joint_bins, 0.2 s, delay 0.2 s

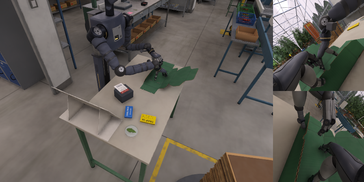R joints 49 10 -66 75 57 -55 -17, 538 88 815, 1 1 -100, 36 93 1, 96, tips 15 -11 123, 21 103 125, 3 110 124, -13 105 122, -28 103 103. L joints -13 13 -3 127 30 -48 -17, 470 155 887, 45 -21 -87, -79 37 -49, 48, tips 13 -11 125, 21 -74 125, 4 -74 125, -12 -75 122, -28 -77 109. Torso joints 721. Base. Camera 912 -1082 1721, -35 65 -68, 86 50 4

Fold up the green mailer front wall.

128 127 128 127 128 128 128 226 128 129 128 128 128 128 128 126 128 128 128 128 128 128 128 132 137 138 139 135 105 138 102 129 127 128 128 128 128 128 128 128 128 128 128 128 128 128 128 128 128 128
